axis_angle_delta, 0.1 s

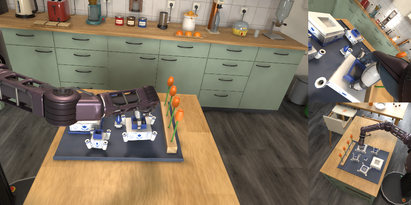R 559 -252 972, 0 0 -100, 23 97 0, 53, tips 13 6 105, 20 72 106, 5 72 105, -8 35 48, -18 34 43. Base. Camera 294 -925 1534, 37 76 -54, 92 -38 9

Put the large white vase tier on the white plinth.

position: -3.7 3.5 2.8; rotation: 0.03 -0.42 -0.91 1.1; gripper: 3.8; thumb: 0.1 2.2 -0.3; index: -0.1 -1.2 -0.1; middle: 0.0 -1.1 -0.2; ring: -0.1 0.1 -0.1; little: 0.0 0.1 -0.1
base: 0.0 0.0 0.0
